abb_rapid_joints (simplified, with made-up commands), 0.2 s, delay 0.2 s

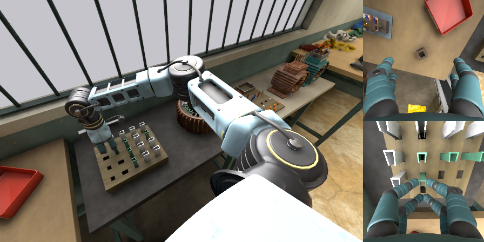R joints 92 28 -103 80 -86 78 68, 534 -125 96, 0 0 -100, -96 29 0, 11, tips 19 -16 131, 19 12 131, -19 6 131, -19 -7 131. L joints 119 52 -107 86 -73 97 -57, 511 295 287, 0 0 -100, 0 -100 0, 112, tips 19 66 131, 19 -66 131, -19 -66 131, -19 66 131. Torso joints 650. Base. Head -49 46. Camera 107 -60 590, 45 -52 -72, -75 -66 0
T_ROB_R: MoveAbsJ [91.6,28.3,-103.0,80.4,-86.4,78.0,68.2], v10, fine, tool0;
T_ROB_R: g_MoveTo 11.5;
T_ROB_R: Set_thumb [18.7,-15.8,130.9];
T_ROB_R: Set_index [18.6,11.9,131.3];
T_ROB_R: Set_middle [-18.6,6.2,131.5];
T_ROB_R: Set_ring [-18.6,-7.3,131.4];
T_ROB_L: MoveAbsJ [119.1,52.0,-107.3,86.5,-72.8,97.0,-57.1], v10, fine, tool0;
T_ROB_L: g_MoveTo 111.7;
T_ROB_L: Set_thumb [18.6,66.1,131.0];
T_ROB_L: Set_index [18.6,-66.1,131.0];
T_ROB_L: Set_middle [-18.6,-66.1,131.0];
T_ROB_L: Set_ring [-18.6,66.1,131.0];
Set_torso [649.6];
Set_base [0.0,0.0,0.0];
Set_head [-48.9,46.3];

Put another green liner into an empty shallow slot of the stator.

T_ROB_R: MoveAbsJ [93.8,28.8,-101.8,81.2,-85.0,80.5,68.2], v80, fine, tool0;
T_ROB_R: g_MoveTo 0.0;
T_ROB_R: Set_thumb [18.7,-5.8,127.4];
T_ROB_R: Set_index [18.6,-3.6,124.8];
T_ROB_R: Set_middle [-18.6,-7.9,123.7];
T_ROB_R: Set_ring [-18.6,5.3,124.3];
T_ROB_L: MoveAbsJ [119.2,52.0,-107.3,86.5,-72.8,97.0,-57.1], v10, fine, tool0;
Set_base [0.1,0.0,0.0];
Set_head [-48.7,46.3];
